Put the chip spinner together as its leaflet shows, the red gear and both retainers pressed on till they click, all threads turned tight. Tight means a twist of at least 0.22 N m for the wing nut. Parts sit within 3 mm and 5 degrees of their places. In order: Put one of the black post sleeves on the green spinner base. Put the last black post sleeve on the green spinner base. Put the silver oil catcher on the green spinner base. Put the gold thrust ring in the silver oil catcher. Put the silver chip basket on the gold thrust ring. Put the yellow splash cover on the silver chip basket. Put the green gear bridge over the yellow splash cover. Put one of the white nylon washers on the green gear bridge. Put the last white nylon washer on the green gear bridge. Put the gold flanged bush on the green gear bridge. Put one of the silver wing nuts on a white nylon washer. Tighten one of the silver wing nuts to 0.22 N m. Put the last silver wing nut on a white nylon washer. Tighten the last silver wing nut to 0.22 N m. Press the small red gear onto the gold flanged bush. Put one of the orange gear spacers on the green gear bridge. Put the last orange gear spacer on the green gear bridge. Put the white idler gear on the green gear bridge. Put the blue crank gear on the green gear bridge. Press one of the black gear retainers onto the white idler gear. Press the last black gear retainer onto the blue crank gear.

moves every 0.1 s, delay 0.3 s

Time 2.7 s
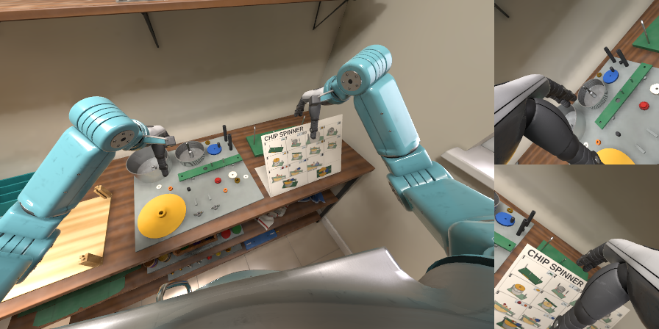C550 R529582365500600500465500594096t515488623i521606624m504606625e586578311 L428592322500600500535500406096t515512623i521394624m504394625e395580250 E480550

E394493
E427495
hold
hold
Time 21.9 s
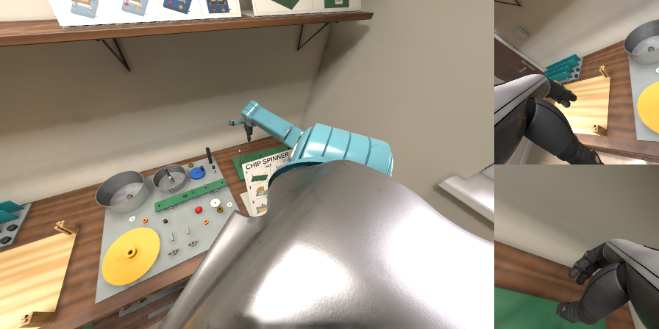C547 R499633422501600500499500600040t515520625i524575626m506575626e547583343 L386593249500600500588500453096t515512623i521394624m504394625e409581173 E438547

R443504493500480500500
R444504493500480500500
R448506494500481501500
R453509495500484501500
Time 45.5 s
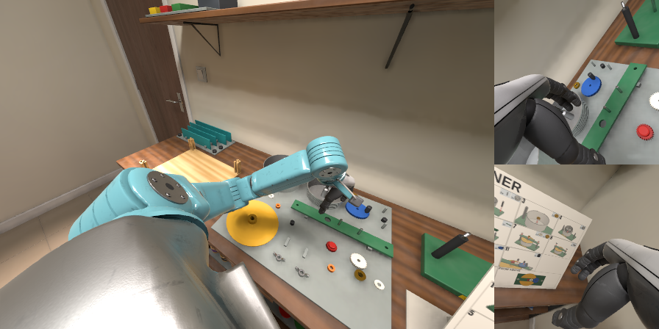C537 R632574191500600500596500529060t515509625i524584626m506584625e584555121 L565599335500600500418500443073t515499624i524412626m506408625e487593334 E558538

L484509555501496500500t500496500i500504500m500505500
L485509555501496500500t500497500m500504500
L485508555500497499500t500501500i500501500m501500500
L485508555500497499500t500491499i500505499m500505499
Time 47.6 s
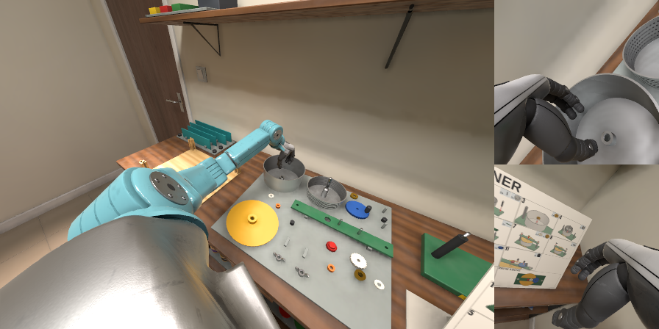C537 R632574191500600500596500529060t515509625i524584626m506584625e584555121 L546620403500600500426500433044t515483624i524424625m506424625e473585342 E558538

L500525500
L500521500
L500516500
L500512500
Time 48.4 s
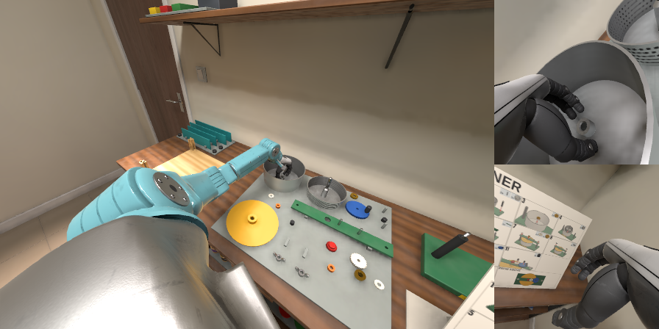C537 R632574191500600500596500529060t515509625i524584626m506584625e584555121 L546637403500600499426499433044t515483624i524424625m506424625e474589339 E558538

hold
Lt500495500i500505500m500504500
hold
Lm500504500
Lt500496500i500505500m500504500
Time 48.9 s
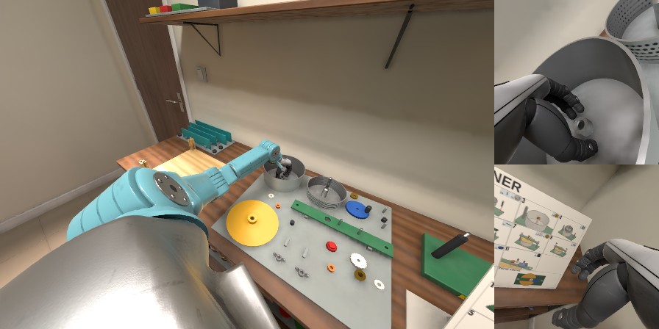C537 R632574191500600500596500529060t515509625i524584626m506584625e584555121 L546638403500600499426499433043t515482624i524425625m506424625e475590339 E558538

Lm500504500
Lt500497500i500505500m500504500
Lt500497500i500505500m500504500
Lt500497500i500505500m500504500
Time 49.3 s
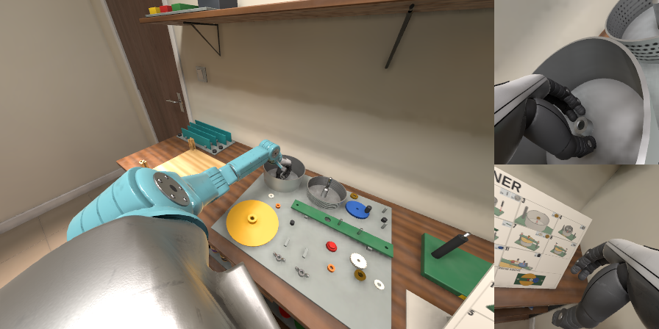C537 R632574191500600500596500529060t515509625i524584626m506584625e584555121 L546638403500600499426499433032t516477624i524431625m506430625e474590339 E558538

Lt499497500i500505500m500504500
Lt499496500i500505500m500504500
Li500501500m500504500
Lt500496500i500499499m500504500
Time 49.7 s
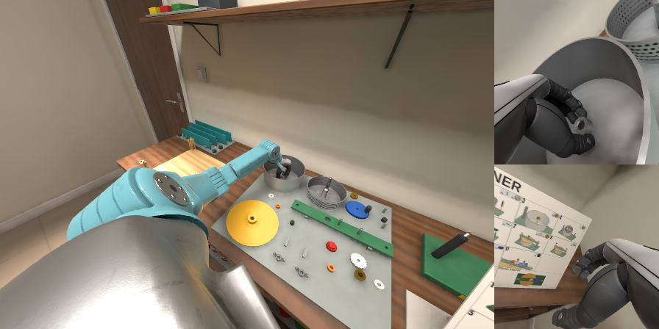C537 R632574191500600500596500529060t515509625i524584626m506584625e584555121 L546638403500600499426499433024t516474624i524437625m506435625e474590339 E558538

Lt500496500m500504500
Lt500501500m500504500
Lt501496499i499503500m500501499
Lt501486496i499507499m500505497
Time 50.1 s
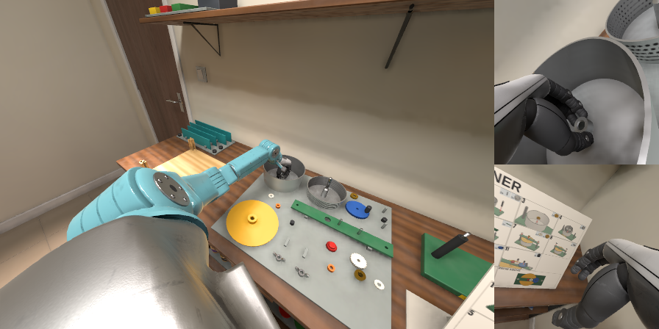C537 R632574191500600500596500529060t515509625i524584626m506584625e584555121 L546638403500600499426499433018t515471624i524436625m506439625e475590339 E558538

Lt502481494i498509498m500507496
Lt501485496i499507498m500506498
Lt502484495i499508497m500507497
hold
Lt502482494i499509497m499508497
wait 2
L500488499
L500475498
L498460497t502481494i498510497
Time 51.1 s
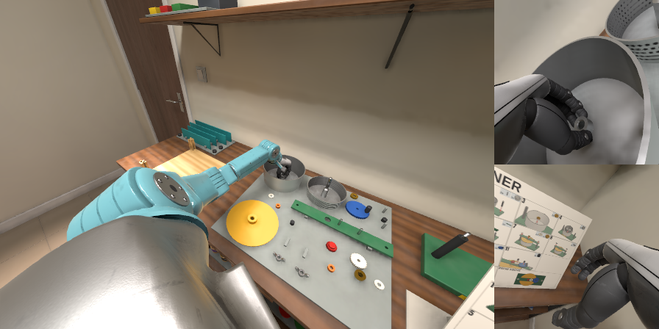C537 R632574191500600500596500529060t515509625i524584626m506584625e584555121 L546638403500600499426499433015t515469624i524438625m506440625e474590339 E558538

L496451493t502479493i498512497m500509496
L495447492t503477492i497513496m500511495
L495446491t503477491i497514495
L494445490t503476491i497515495m500512495
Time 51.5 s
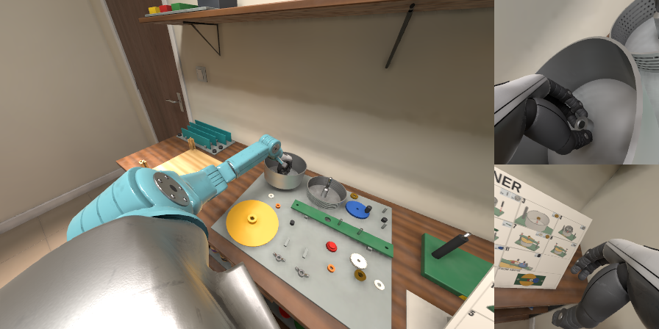C537 R632574191500600500596500529060t515509625i524584626m506584625e584555121 L545627401500600499426499433015t515468624i524437625m506440625e471587341 E558538

L494444490
L494445490
L494446490
L494446490
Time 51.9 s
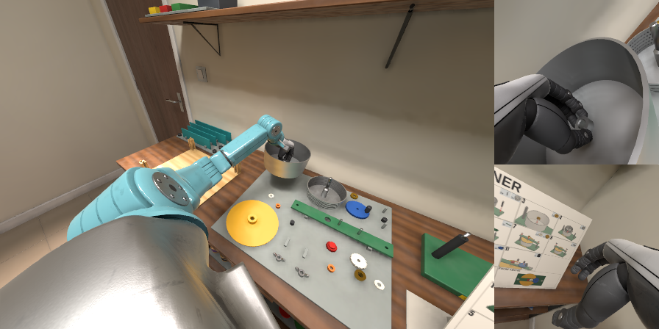C537 R632574191500600500596500529060t515509625i524584626m506584625e584555121 L543605397500600500426500433014t516468624i524438626m507441625e468581345 E558538

L494446490
L494451491
L495457492
L496466493
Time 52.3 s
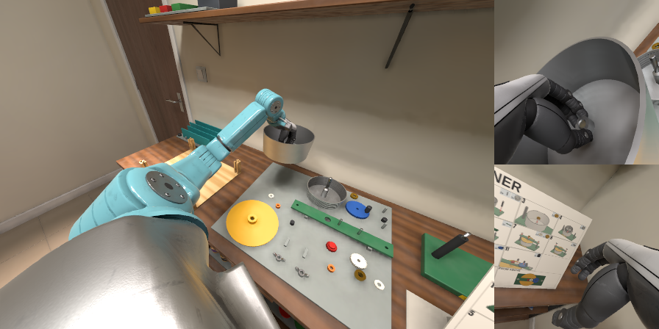C537 R632574191500600500596500529060t515509625i524584626m506584625e584555121 L540584393500600500426500433014t516468624i524438626m507441625e469573349 E558538

L497474495
L499485497
L500493499
L500498499
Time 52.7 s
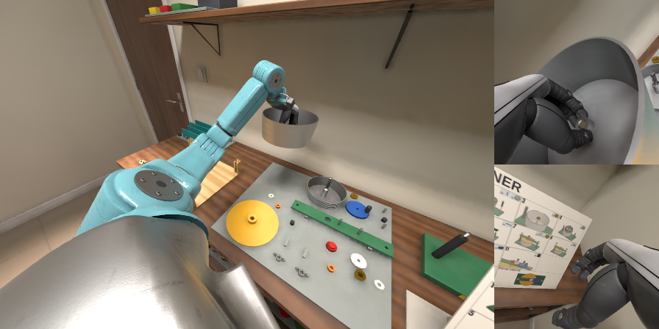C537 R632574191500600500596500529060t515509625i524584626m506584625e584555121 L538568390500600499426499433014t516468624i524438626m507441625e472567351 E558538

hold
hold
B500500498
B500499490
B501499479
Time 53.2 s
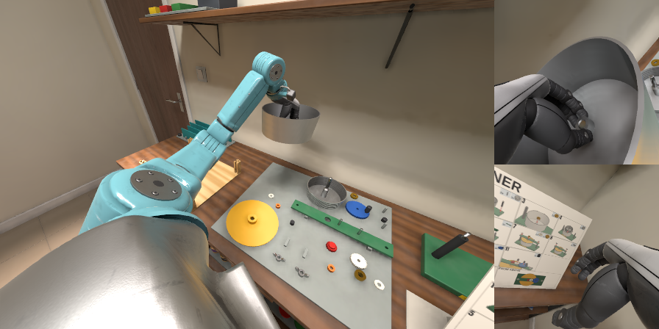C537 R632574191500600500596500529060t515509625i524584626m506584625e584555121 L538566390500600499426499433014t516468624i524438626m507441625e472566351 E558538

B502498468
B503498458
B503497449
B503497441
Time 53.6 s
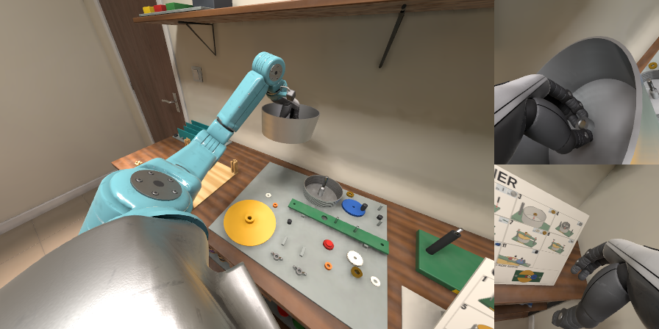C537 R632574191500600500596500529060t515509625i524584626m506584625e582555119 L538566390500600499426499433014t516468624i524438626m507441625e475566351 E558538

B503496434
B503496428
B504495425
B504495423
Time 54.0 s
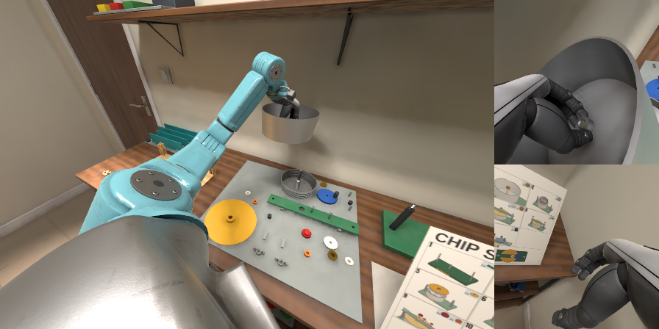C537 R632574191500600500596500529060t515509625i524584626m506584625e581555118 L538566390500600499426499433014t516468624i524438626m507441625e476566352 E558538

B504496422
B504496422
B504496425
B503496429
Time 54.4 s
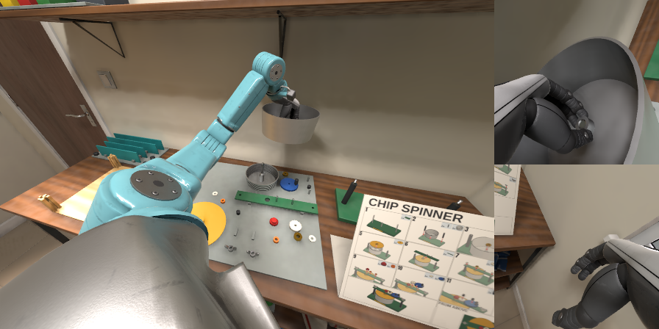C537 R632574191500600500596500529060t515509625i524584626m506584625e581556118 L538566390500600499426499433014t516468624i524438626m507441625e477566352 E558538

B503496435
B503496442
B502497450
B502498459
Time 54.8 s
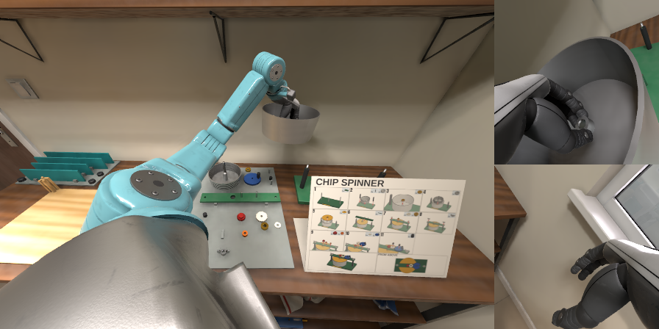C537 R632574191500600500596500529060t515509625i524584626m506584625e581556119 L538566390499600499426499433014t516468624i524438626m507441625e476566352 E558538

B502499469
B501499480
B500499491
hold
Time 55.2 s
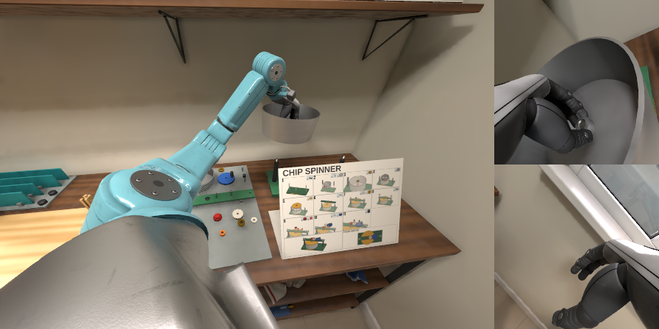C537 R632574191500600500596500529060t515509625i524584626m506584625e583556120 L538566390500600499426499433014t516468624i524438626m507441625e474566352 E558538

hold
hold
hold
hold
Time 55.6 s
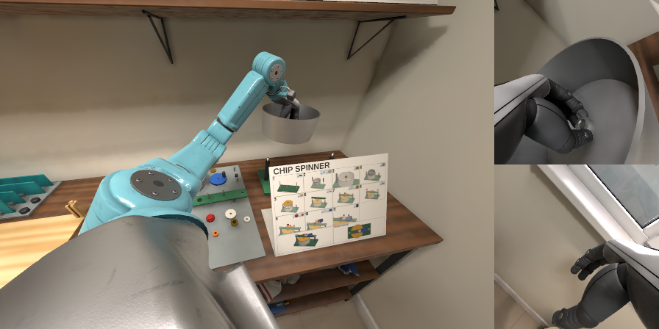C537 R632574191500600500596500529060t515509625i524584626m506584625e584555121 L538566390500600499426499433014t516468624i524438626m507441625e472566351 E558538

L505508503
L511519508501501499500
L516530512
L519534514501501499500
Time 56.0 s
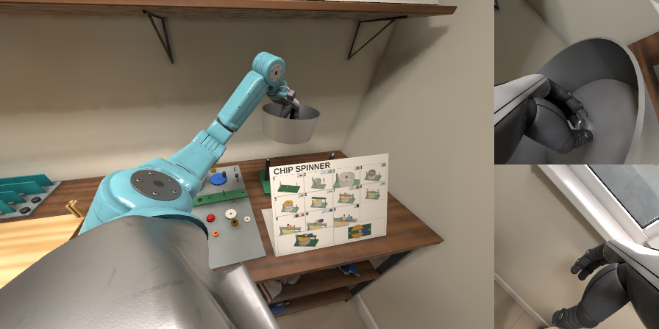C537 R632574191500600500596500529060t515509625i524584626m506584625e584555121 L539567390500600500426500433014t516468624i524438626m507441625e473566351 E558538

L521539515502501498500
L521542516502501498500
L520545514502501498500
L517545512502501498500t502476491i497515494
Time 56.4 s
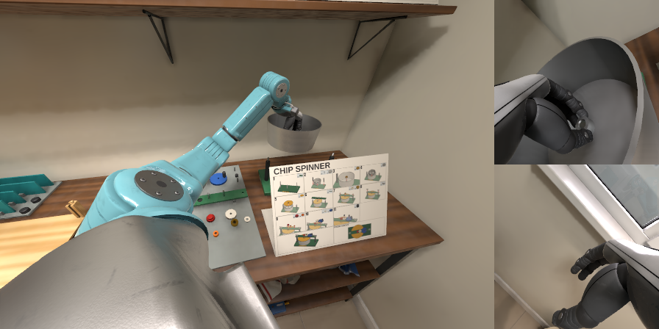C537 R632574191500600500596500529060t515509625i524584626m506584625e584555121 L547582396501600501425502434014t516468624i524438626m507441625e475572349 E558538

L512543509502501498500
L508539505
L504531502501501499500
L502522501
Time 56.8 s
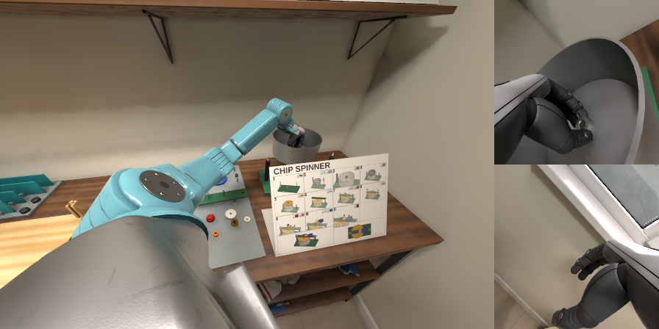C537 R632574191500600500596500529060t515509625i524584626m506584625e584555121 L554601401504600503424504435014t515468624i524438626m507441625e478579345 E558538

L500511500
hold
hold
L500497500
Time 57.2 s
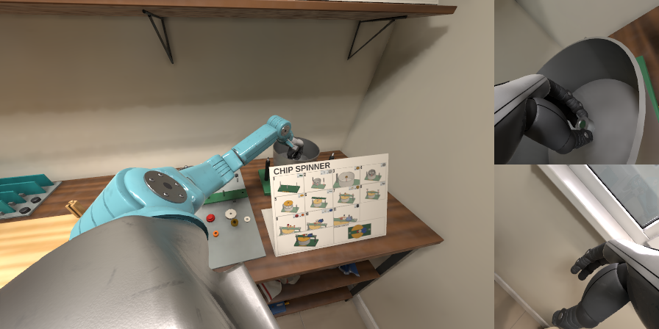C537 R632574191500600500596500529060t515509625i524584626m506584625e584555121 L555612402504600503423505436014t515468624i524438625m507441625e478582343 E558538

hold
L500501499
L500506499500500501500
L500509499501500502500
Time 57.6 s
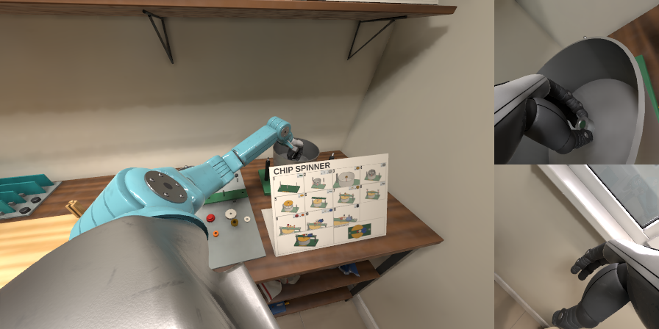C537 R632574191500600500596500529060t515509625i524584626m506584625e584555121 L555612402504600503423506436014t515468624i524438625m507441625e478582343 E558538

L500508499
L500506499
L500504500
L500503500
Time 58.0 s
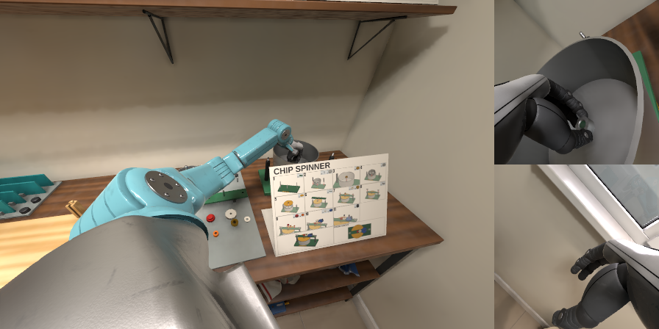C537 R632574191500600500596500529060t515509625i524584626m506584625e584555121 L555616402503600504423505436014t515468624i524438625m507441625e478584343 E558538

L500503500
L500502500
hold
L499498499
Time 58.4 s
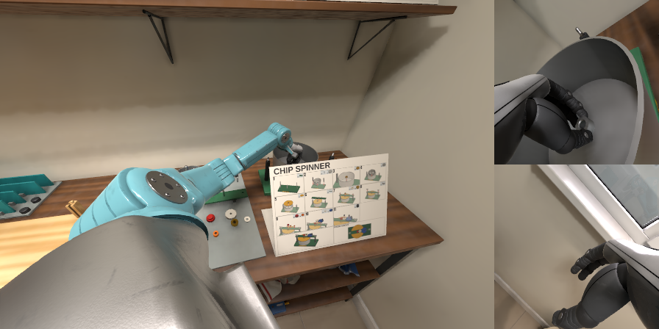C537 R632574191500600500596500529060t515509625i524584626m506584625e584555121 L555618402503600504423505436014t515468624i524438625m507441625e478584342 E558538

hold
hold
hold
hold
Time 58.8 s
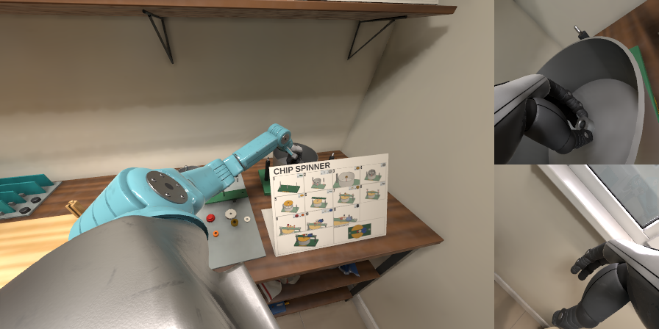C537 R632574191500600500596500529060t515509625i524584626m506584625e584555121 L555619402503600504423505436014t515468624i524438625m507441625e478585342 E558538

hold
L499497499
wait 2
L499512500
L499526500
L499529499
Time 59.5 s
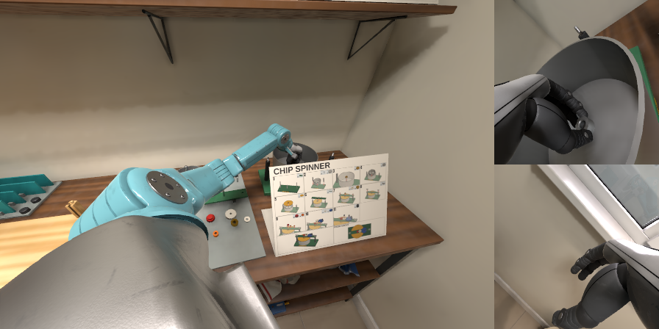C537 R632574191500600500596500529060t515509625i524584626m506584625e583555121 L555619402503600504423505436014t515468624i524438625m507441625e478585342 E558538

L499522499
L499515499
L499511499
L500507499
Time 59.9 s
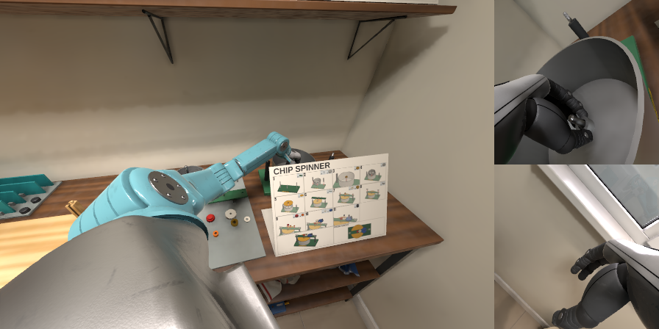C537 R632574191500600500596500529060t515509625i524584626m506584625e583555121 L555629402503600504423505436014t515468624i524438625m507441625e478588340 E558538

L499506499t501482494i498512496m499509496
L499503499t500494499i499504499m499503499
Lt500501500i500499500m500499500
Lt500501500i500499500m500499500
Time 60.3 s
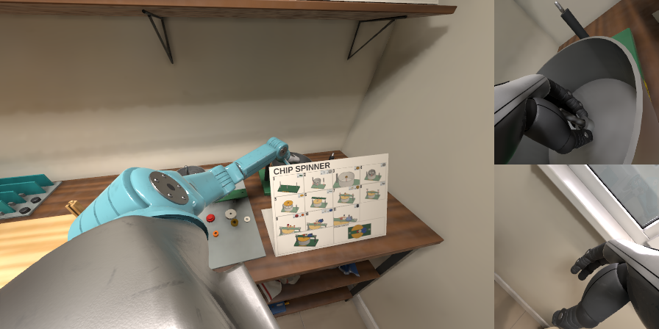C537 R632574191500600500596500529060t515509625i524584626m506584625e583555121 L555633402503600504423505436014t515468624i524438626m507441625e479589339 E558538

Lt500502500i500498500m501498500
Lt500502500i500498500m500498500
Lt500503499m500498499
Lt500501499i500499499m500498499
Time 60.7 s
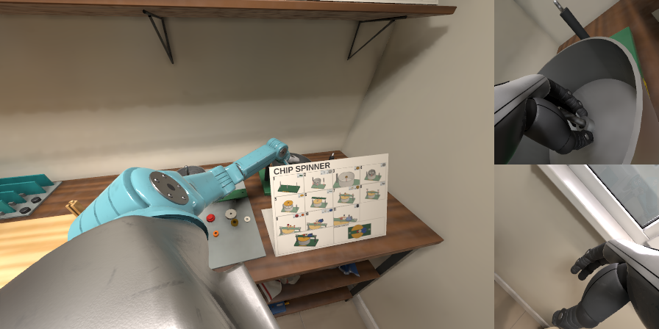C537 R632574191500600500596500529060t515509625i524584626m506584625e584555121 L555633402503600504423505436019t515470624i524435626m507438626e479589339 E558538

Lt500501500
Li500501500
hold
Lm500499500
Lt500499500
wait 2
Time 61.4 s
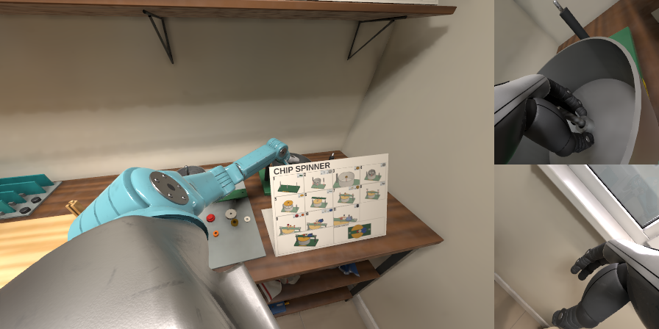C537 R632574191500600500596500529060t515509625i524584626m506584625e584555121 L555633402503600504423505436023t515472624i524434626m507435625e479589339 E558538

Li499500499
L501501500
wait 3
L500489501
L500478501m499500500
L500472500
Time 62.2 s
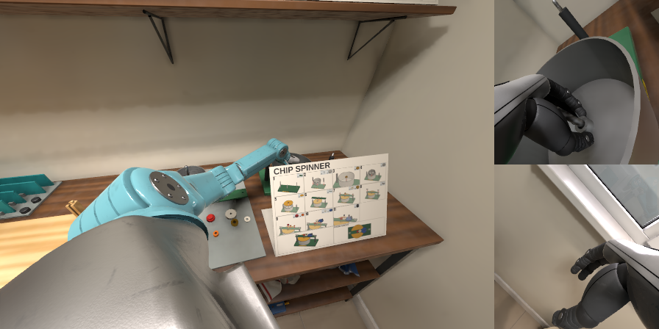C537 R632574191500600500596500529060t515509625i524584626m506584625e584555121 L555634402503600504423505436022t515472624i523435625m507435625e479589339 E558538

L500474499
L500474500
L500474501
L500473500
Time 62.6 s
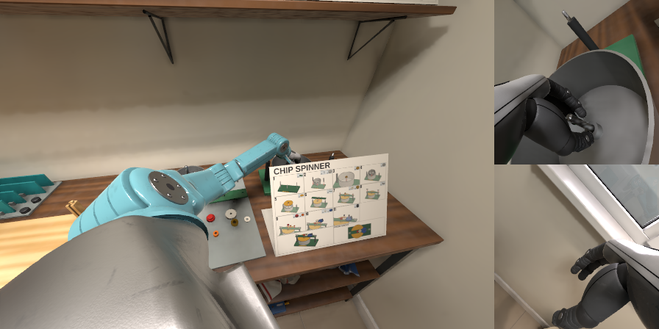C537 R632574191500600500596500529060t515509625i524584626m506584625e584555121 L555625402503600505423505436022t515472624i523434625m506435625e478586341 E558538

L499475500
L500484500
hold
hold
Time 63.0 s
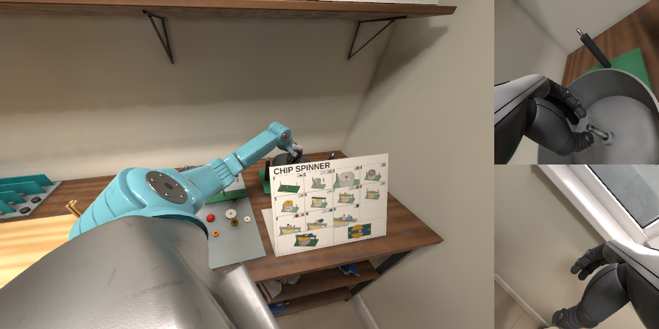C537 R632574191500600500596500529060t515509625i524584626m506584625e584555121 L555614402503600504423505436022t515472624i523434625m506435625e478583343 E558538

L500500500
hold
Lt500501500i500498501
Lt500510502i500488503m499507496
Lt500524502i497474502m499521476
Lt500532500i493467499m500522459
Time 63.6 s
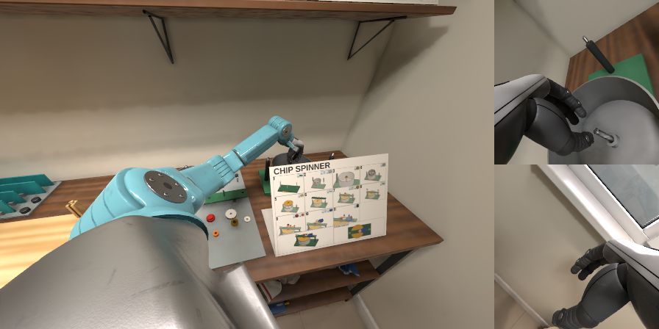C537 R632574191500600500596500529060t515509625i524584626m506584625e584555121 L555612402503600504423505436023t515472624i523434625m506435625e479582344 E558538

Lt500531497i494472496m501513460
Lt500521497i494484496m501501474
Lm501499488
hold
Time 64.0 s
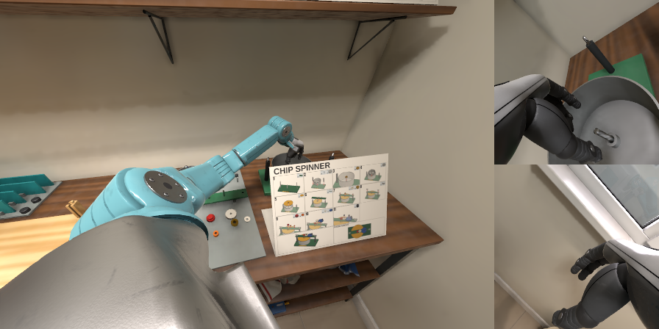C537 R632574191500600500596500529060t515509625i524584626m506584625e584555121 L555612402503600504423505436057t515501625i518401626m506458587e479582343 E558538

Lm500500497
L500499500t500495501i500506501
L499490500499498500500t500489501i500513501
L498478500499495500500t500485501i500517497
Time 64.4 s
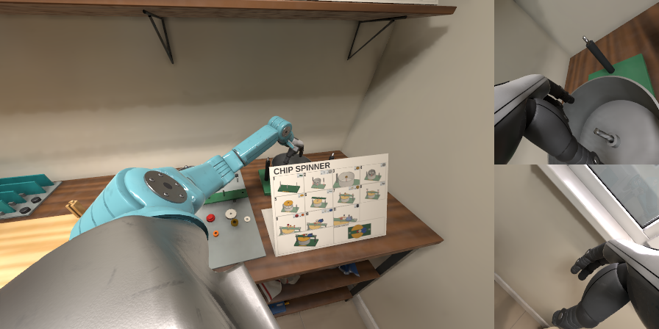C537 R632574191500600500596500529060t515509625i524584626m506584625e584555121 L555612402503600504423505436072t515512623i515395624m507456575e479582343 E558538

L490468499500492500500t500487497i500514492
L480465497500490500500t500488491i500513485
L466475496499489500500t501487483i501511486
L455489494499489501500i500504492
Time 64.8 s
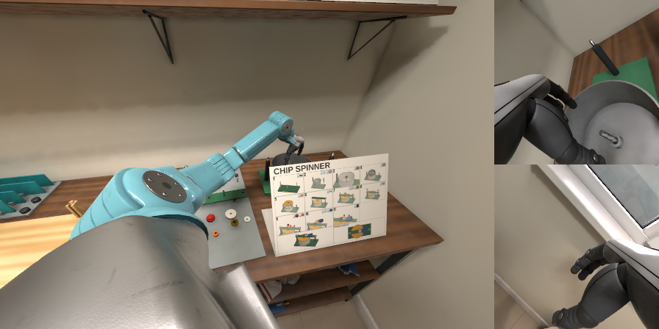C537 R632574191500600500596500529060t515509625i524584626m506584625e584555121 L553604402503600504428505431048t515497624i515413622m506456574e478580345 E558538

L449502493499489501500t500495491i501503496
L447509494499488501500t500496496i501502499
L447513495499488500500t499500500i500500499
L447514497499489500500t500494498i500505498m500501498
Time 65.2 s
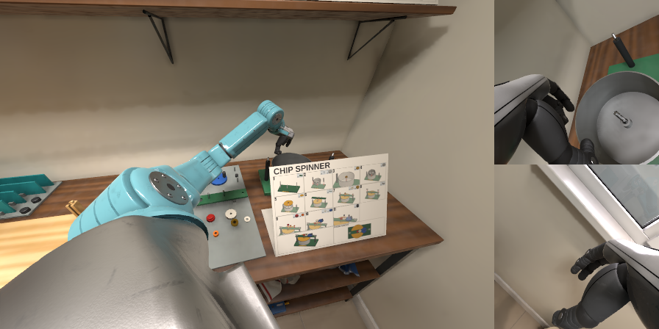C537 R632574191500600500596500529060t515509625i524584626m506584625e584555121 L536598400502600504440504420031t516485608i516422609m506456574e464580345 E558538

L447514501499489501500t500498500i500501500m500501500
L448514504498488501500t501494498i501505499m500500499
L448515508498488501500t501501500i500499501m500500501
L448515512499488501500t500501500
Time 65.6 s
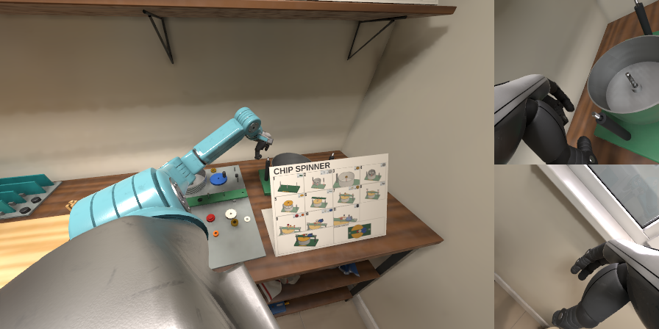C537 R632574191500600500596500529060t515509625i524584626m506584625e584556121 L514603398501600503454504411025t516481606i517426607m506457573e445582339 E558538

L449515516500488501500
L451515519499488501500
L452514522499488500500
L453514524499488500500
